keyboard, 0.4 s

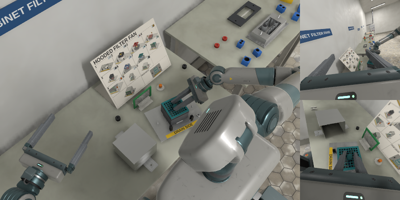R 116 1172 700, -69 71 -16, -23 -1 97, 31. L -262 801 397, 39 8 92, 91 10 -39, 128. Camera 1273, -1 85 53, 100 1 0

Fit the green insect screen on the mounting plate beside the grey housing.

R> d24 r40 w27 e3 j1 L> d40 f62 w77 k7 e4 j2 x34
